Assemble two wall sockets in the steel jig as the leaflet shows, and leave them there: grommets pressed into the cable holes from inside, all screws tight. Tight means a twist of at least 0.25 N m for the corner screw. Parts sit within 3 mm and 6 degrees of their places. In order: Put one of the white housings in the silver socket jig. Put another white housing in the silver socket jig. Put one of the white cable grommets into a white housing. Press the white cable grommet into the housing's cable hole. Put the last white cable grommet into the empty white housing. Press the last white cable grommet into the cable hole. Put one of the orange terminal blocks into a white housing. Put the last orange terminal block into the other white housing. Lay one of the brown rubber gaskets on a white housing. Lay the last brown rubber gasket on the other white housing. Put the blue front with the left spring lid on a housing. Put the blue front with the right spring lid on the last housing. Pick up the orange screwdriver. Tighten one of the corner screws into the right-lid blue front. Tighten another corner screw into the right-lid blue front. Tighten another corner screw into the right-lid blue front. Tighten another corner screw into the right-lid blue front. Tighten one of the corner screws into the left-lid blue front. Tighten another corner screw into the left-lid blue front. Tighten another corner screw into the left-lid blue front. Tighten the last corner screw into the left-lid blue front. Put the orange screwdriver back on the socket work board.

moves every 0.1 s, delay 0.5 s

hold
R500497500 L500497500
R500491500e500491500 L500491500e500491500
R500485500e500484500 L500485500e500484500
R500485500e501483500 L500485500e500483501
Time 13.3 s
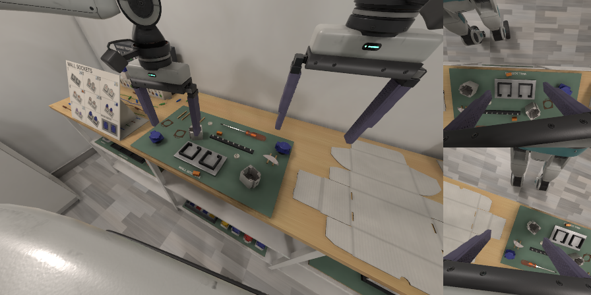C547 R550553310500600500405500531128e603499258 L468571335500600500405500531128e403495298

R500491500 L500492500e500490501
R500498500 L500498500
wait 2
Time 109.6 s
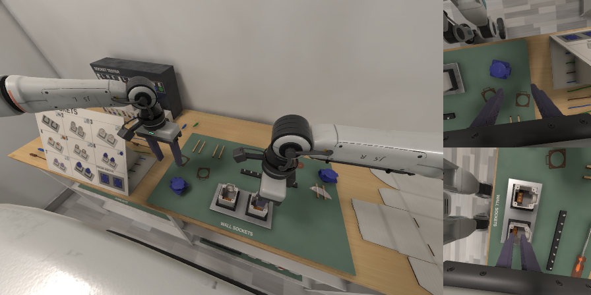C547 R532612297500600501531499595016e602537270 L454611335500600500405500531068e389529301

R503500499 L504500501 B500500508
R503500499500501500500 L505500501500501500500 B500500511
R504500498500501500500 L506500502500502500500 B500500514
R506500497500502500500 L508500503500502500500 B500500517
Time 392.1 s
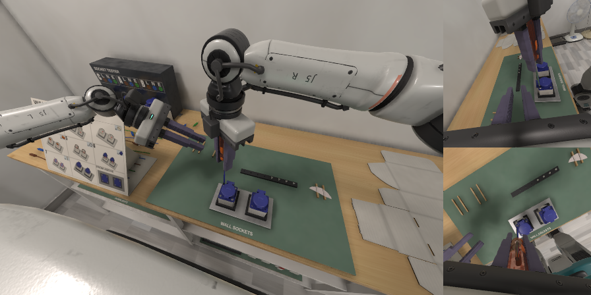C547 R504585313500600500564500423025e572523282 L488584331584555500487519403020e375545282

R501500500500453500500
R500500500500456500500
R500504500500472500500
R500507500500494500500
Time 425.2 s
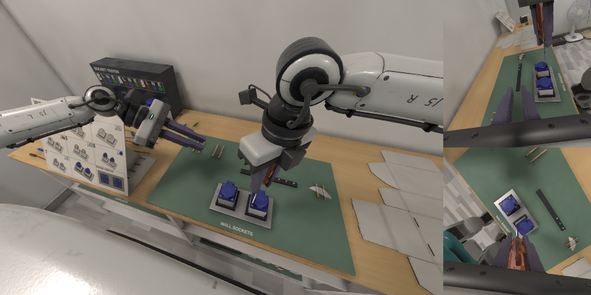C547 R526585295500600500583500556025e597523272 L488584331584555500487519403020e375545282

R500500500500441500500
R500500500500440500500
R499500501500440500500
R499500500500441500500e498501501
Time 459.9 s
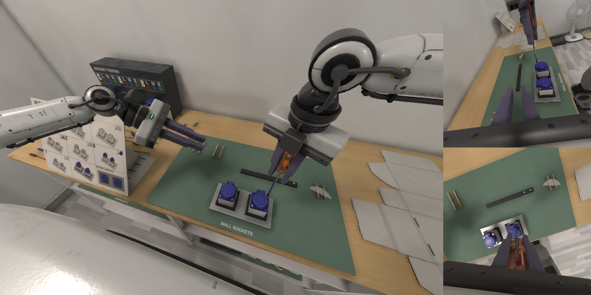C547 R538584302500600500577500436025e604513264 L488584331584555500487519403020e375545282

R500500500500441501500
R501500500500440500500e501506501
R501500501500441500500
R500500500500441500500
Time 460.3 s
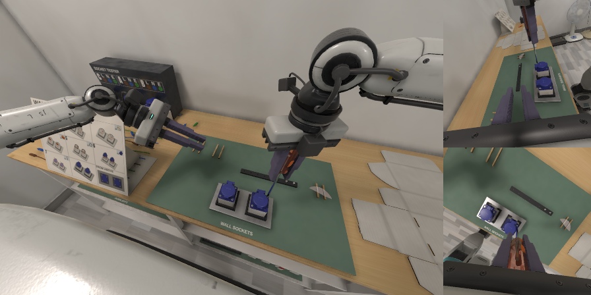C547 R539584302500600500598500520025e604516265 L488584331584555500487519403020e375545282

R500500500500440500500
R500500500500440500500
R499500500500441500500e499505502
R500500500500441500500
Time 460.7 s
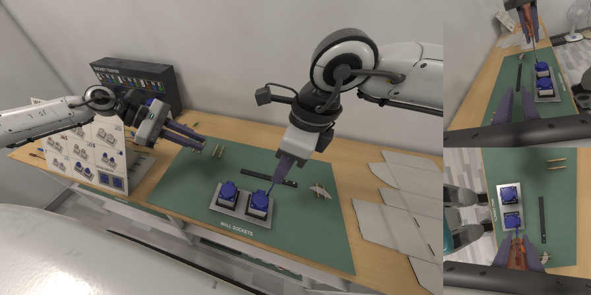C547 R539584302500600500545500589025e605520266 L488584331584555500487519403020e375545282

R500499500500440500500
R500500500500440500500
R499500500500441499500
R499500500500441499500e499501501
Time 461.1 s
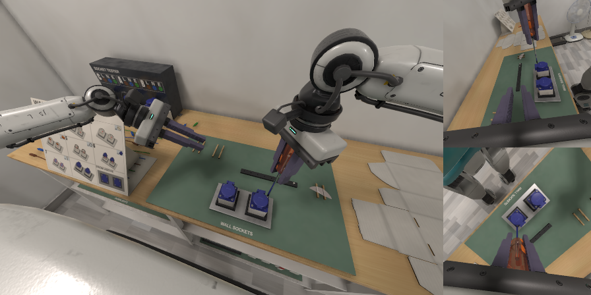C547 R539584302500600500458500591025e605524267 L488584331584555500487519403020e375545282

R500500500500444500500
R500503500500465500500
R500507500500492500500
R501507500500523499500
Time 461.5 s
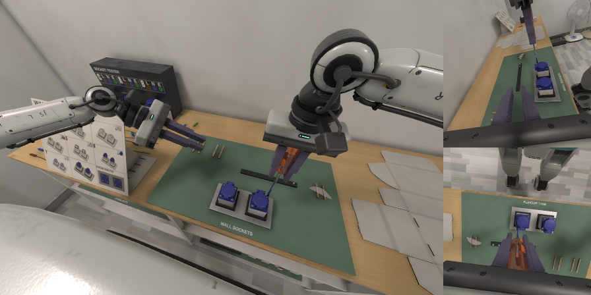C547 R539584302500600500403500523025e605527267 L488584331584555500487519403020e375545282

R501507500499548500500
R502507500499559500500
R502507500499561500500
R502507500499561500500
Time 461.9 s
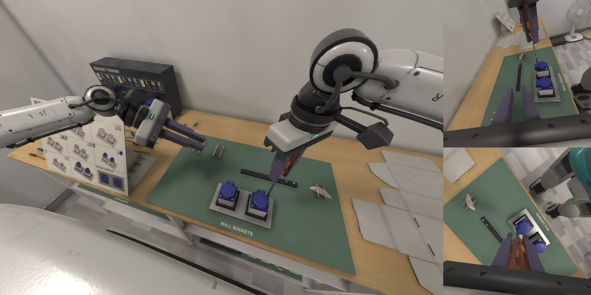C547 R538584302500600500412500452025e605528268 L488584331584555500487519403020e375545282

R502507500499562500500e503495497
R502507500499562500500
R501507500499562500500
R501507500499562500500
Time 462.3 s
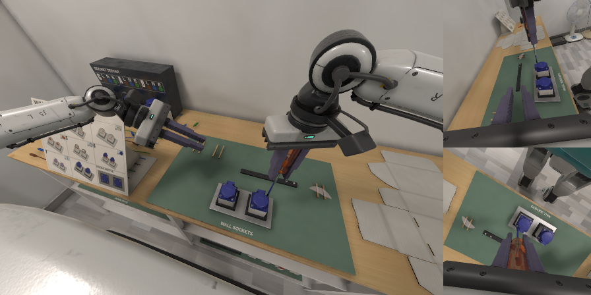C547 R539584302500600500400500505025e605528268 L488584331584555500487519403020e375545282

R501507499499561500500
R501507499499561500500
R501507500499562500500e501494498
R501507500499562500500e502493497
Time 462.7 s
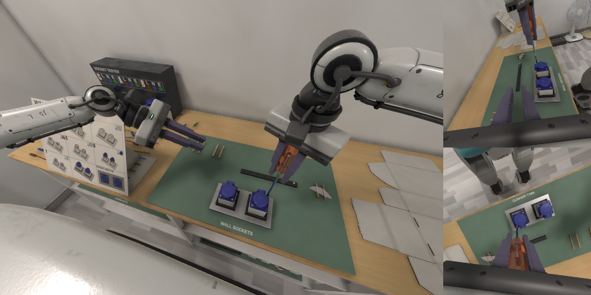C547 R539584302499600500442500581025e605525267 L488584331584555500487519403020e375545282

R500507500499562500500e501495498
R500507500499562500500e501495498
R500507500499562500500e501495498
R500507500499562500500e501495498
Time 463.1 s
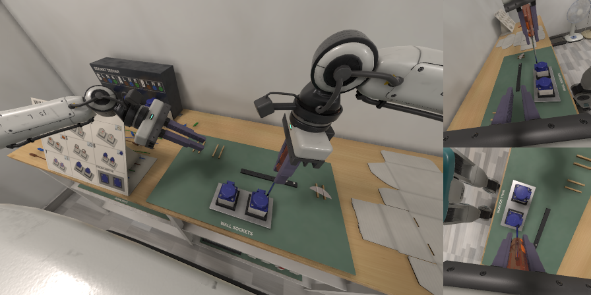C547 R539584302499600500527500596025e605523266 L488584331584555500487519403020e375545282

R500507500499561500500e500494498
R501507500499561500500e500492497
R501507500499562500500e499493498
R501507500499562500500
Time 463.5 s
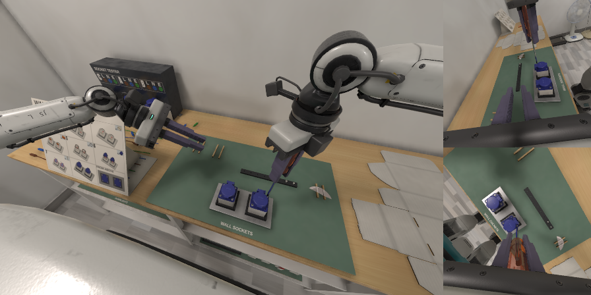C547 R539584302499600499593501538025e605519266 L488584331584555500487519403020e375545282

R500507500499557499500
R500507500499537499500
R501507500500515500500
hold
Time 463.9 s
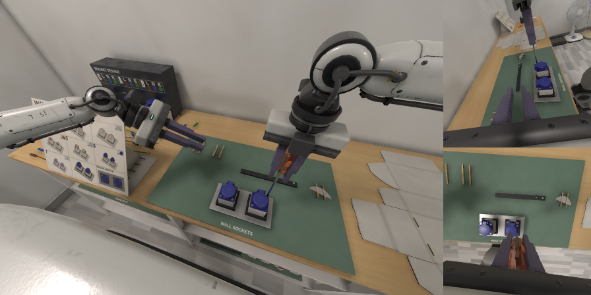C547 R539584302499600499587501452025e605515265 L488584331584555500487519403020e375545282

hold
R500503500500501499500
R499500500500497499500
R499499500500477499500
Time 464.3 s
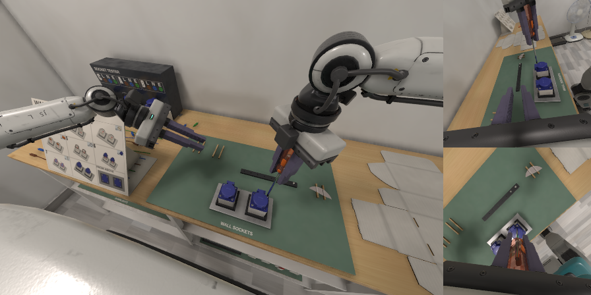C547 R539584302499600500531500405025e604512264 L488584331584555500487519403020e375545282

R500499499501454499500
R500500499501443500500
R500500500500441500500
R501500500500440500500
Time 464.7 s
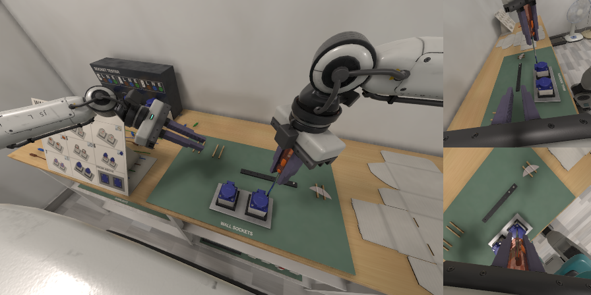C547 R539584302499600500529500404025e604512264 L488584331584555500487519403020e375545282

R501500500500440500500e502507501
R500500500500441500500
R500500500500441500500
R500500501500441500500
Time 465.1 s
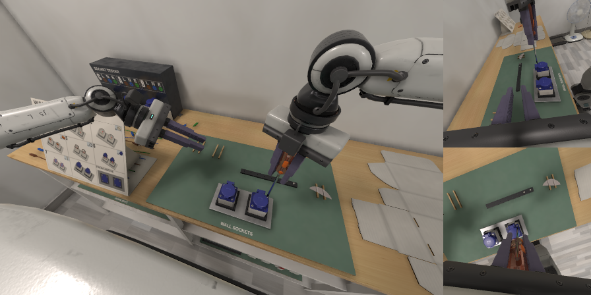C547 R538584302500600500577500436025e604515265 L488584331584555500487519403020e375545282

R501500500500441500500
R501500500500440500500
R500500500500440500500e500505501
R500500501500441500500
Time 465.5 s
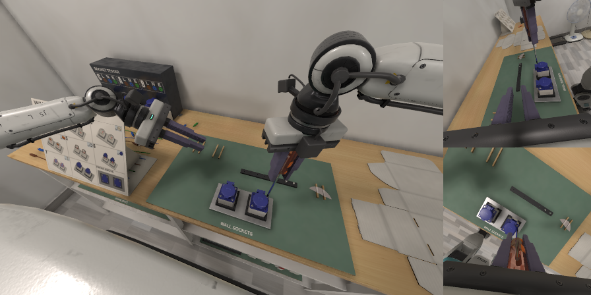C547 R539584301500600500598500520025e605519266 L488584331584555500487519403020e375545282

R500499501500441500500
R500500500499440500500
R500500500500440500500
R499500501500441500500
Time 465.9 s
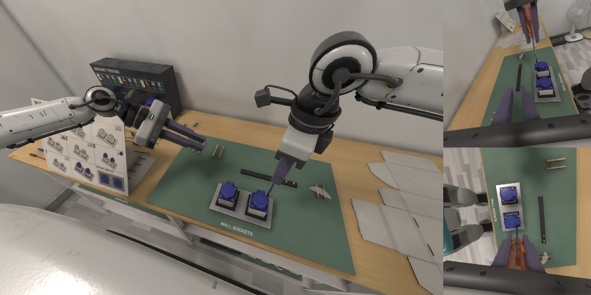C547 R539584302500600500545500589025e605523266 L488584331584555500487519403020e375545282

R499500500500441499500e500504501
R500500500500440500500
R500499500500440500500
R500500500500441500500
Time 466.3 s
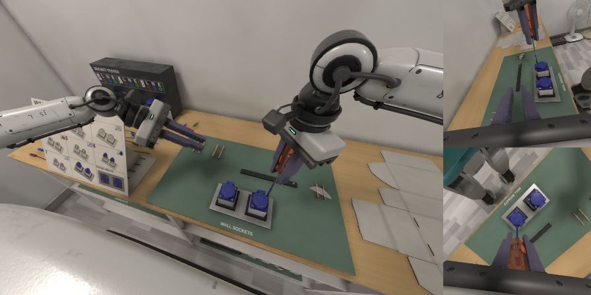C547 R539584302500600500458500591025e605525267 L488584331584555500487519403020e375545282

R499501500500445500500e499502501
R499504500500465500500
R500506500500492500500
R501506500500523500500
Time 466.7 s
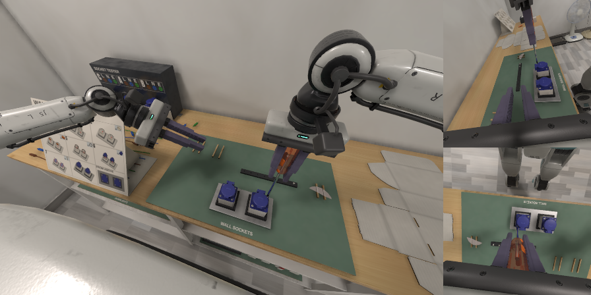C547 R539584302500600500403500524025e605528268 L488584331584555500487519403020e375545282

R501507500500547500500
R502507500499559500500
R502507500499562500500
R502507500499562500500
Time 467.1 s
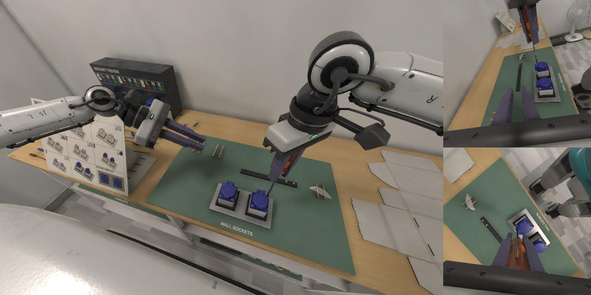C547 R538584302500600500412500452025e604529268 L488584331584555500487519403020e375545282

R502507500499561500500
R502507500499561500500e503496497
R501507500499562500500e503495497
R501507499499562500500e502497498
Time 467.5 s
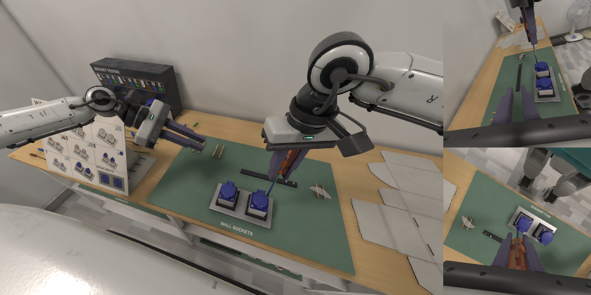C547 R539584302500600500400500505025e605529268 L488584331584555500487519403020e375545282

R501507499499562500500e502497498
R501507500499562500500e502497498
R501507500499562500500e502498498
R500507500499562500500e501495498
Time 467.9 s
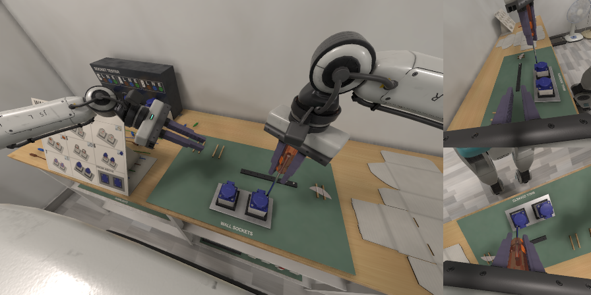C547 R539584302499600500442500581025e605526267 L488584331584555500487519403020e375545282

R500507500499562500500
R500507500499561500500
R500507500499561500500
R500507500499562500500
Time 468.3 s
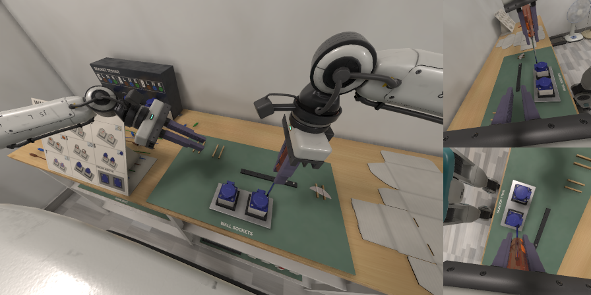C547 R539585302499600500528501596025e605524267 L488584331584555500487519403020e375545282

R500507500499562500500
R500507500499562500500
R500507500499562500500e501492497
R501507500499562500500
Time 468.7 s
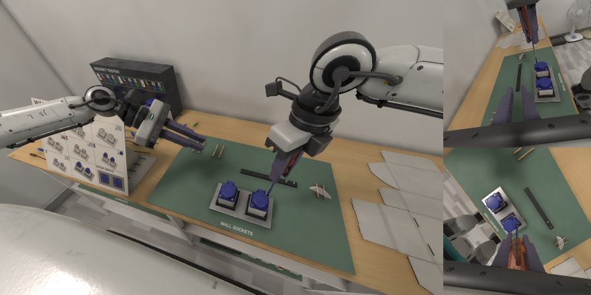C547 R539584302499600499592501538025e605521266 L488584331584555500487519403020e375545282

R501507500499557500500
R501507500500537500500
hold
hold
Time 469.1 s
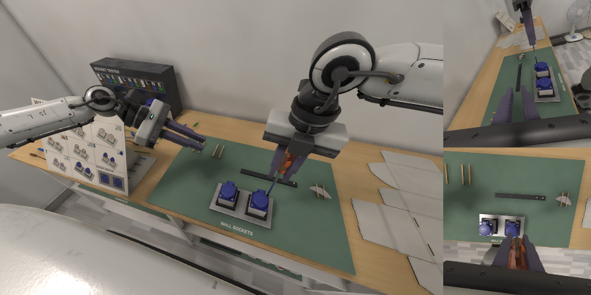C547 R539584302499600499587500451025e605518266 L488584331584555500487519403020e375545282

hold
R500503500500502499500
R499500500500498499500
R499499500500477499500
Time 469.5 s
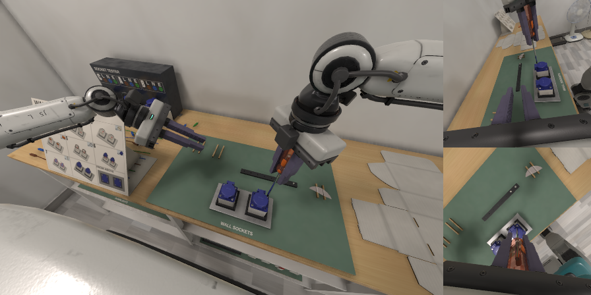C547 R539585302499600500531500405025e605514265 L488584331584555500487519403020e375545282

R500499500501454500500
R500499499500443500500
R501499499500441500500
R500500500500440500500e502507501
